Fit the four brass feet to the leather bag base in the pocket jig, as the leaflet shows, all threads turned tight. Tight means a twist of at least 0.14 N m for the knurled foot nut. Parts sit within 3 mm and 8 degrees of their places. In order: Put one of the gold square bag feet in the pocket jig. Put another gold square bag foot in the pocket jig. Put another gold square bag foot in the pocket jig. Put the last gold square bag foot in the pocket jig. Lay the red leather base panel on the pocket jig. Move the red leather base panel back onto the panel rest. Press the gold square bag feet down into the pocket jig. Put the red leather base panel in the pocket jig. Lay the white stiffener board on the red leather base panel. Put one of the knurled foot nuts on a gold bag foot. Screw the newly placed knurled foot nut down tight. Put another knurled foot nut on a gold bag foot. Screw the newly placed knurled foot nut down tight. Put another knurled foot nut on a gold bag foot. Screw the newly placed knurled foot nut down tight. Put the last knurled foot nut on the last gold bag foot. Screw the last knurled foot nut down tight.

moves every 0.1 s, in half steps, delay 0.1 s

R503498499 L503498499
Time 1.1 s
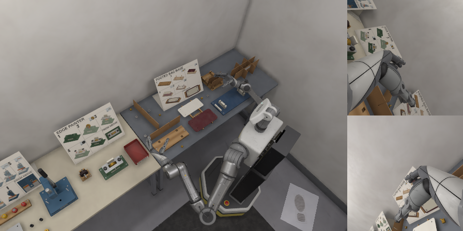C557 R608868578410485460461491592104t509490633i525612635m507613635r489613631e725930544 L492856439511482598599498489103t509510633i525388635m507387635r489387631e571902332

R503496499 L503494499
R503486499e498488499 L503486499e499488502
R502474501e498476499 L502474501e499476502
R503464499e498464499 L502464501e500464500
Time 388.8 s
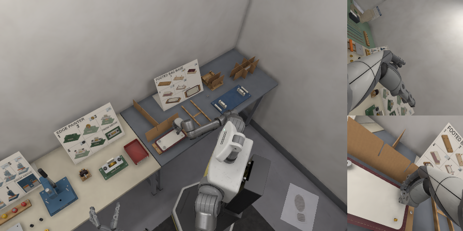C557 R525920495501600501437500578018t515532635i526566635m507566637r488547560e626874500 L433809321481482597598498519103t509510633i525388635m507387635r489387631e540855242

R503496499497388503500t500498499i500504500r500499505e522354588
R503496499497386503500m500501500r501499506
R504496501496396501500t500501500r501499506
R503496503496410501500
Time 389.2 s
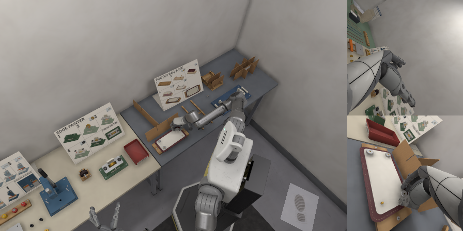C557 R525920494501600502401501517026t515529634i526571635m507572635r488546565e630845518 L433810321481482597598498519103t509510633i525388635m507387635r489387631e540856243

R502496505496422501500r500499504e425388544
R502494505497430501500r500499502
R502494505497438501500e411410524
R502496505500444500500
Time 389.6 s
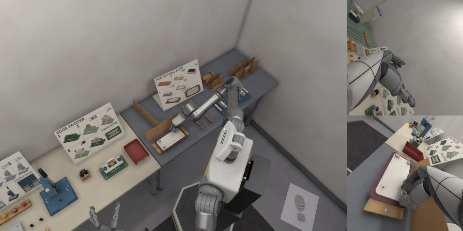C557 R525920494500600501411501454025t515530634i526571635m507571635r489544571e616821529 L433809321481483597598498519103t509510633i525388635m507387635r489387631e540856243

R501496503501442498500e439472506
R502496501501426498500
R502496494497406497500
R499494496497394497500
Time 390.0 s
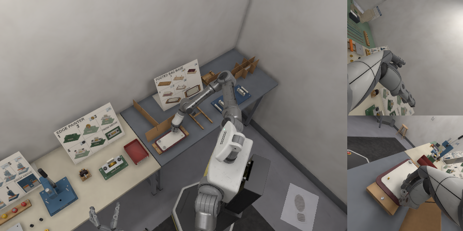C557 R526920495499600502446501416025t515530634i526571635m507571635r489543571e604814531 L433810321481482597598498519103t509510633i525388635m507387635r489387631e540856243

R499496497499390497500
R501498498501386498500
R501498498501386496500e407526480
R500498500501388496500
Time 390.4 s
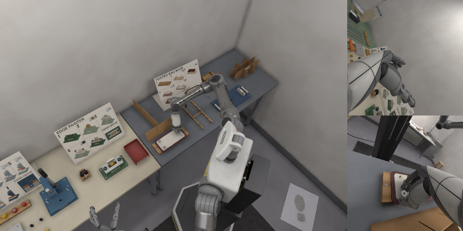C557 R526920495498600500522500402025t515530634i526571635m507571635r489543571e589822529 L433810321481483597598498519103t509510633i525388635m507387635r489387631e540856243

R498496499503390497500
R500498500503420499500
R500498500503464499500
hold
